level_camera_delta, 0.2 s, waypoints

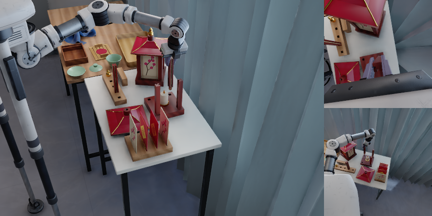R 48 873 1399, -13 94 32, 93 0 38, 19. Camera 1090, 1 63 77, 100 -1 0

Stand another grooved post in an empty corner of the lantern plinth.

R499506501500500500481
